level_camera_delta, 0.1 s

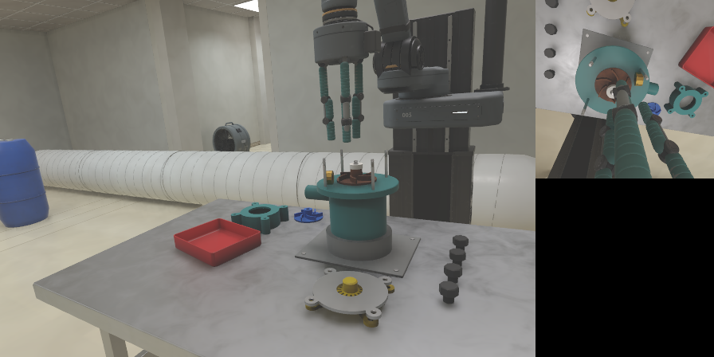R 145 91 702, 0 100 0, -90 0 -43, 42. Camera 1104, -2 23 97, 100 9 0

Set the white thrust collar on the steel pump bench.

R518536503500502499500
